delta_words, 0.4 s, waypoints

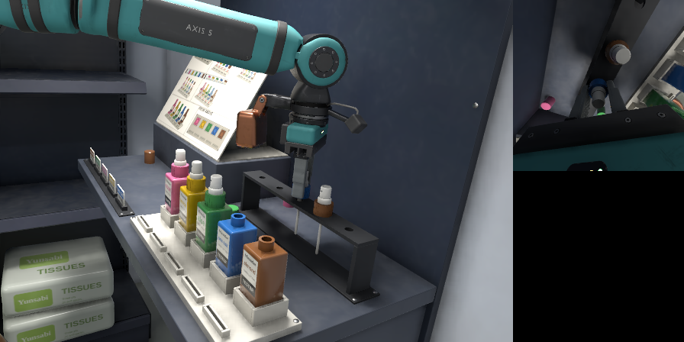R 103 249 697, 0 100 0, -36 0 -93, 31. Camera 1165, 3 31 95, 100 -9 0

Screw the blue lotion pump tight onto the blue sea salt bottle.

R left 10 up 116 near 14 tipaway 0 close 30
